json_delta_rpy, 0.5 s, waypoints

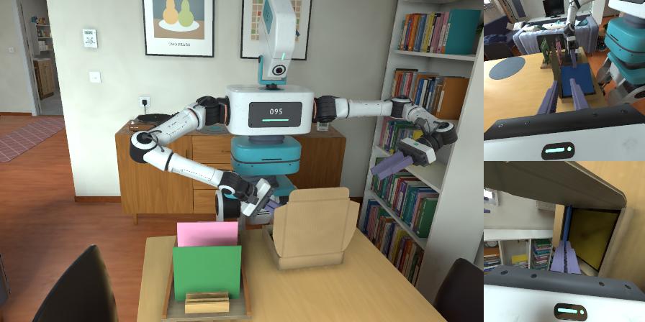R 340 13 141, 0 84 -55, 0 -55 -84, 3. L 405 286 319, 0 -87 -50, -100 0 0, 30. Base. Camera 1330 -383 730, -92 20 -35, 20 98 3

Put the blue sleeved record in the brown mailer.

{"right": {"position": {"x": 3.3, "y": 9.6, "z": -33.0}, "rotation": {"roll": 0.0, "pitch": -0.5, "yaw": -0.5}, "grip": 0.23}, "left": {"position": {"x": -0.2, "y": 0.0, "z": 0.2}}}
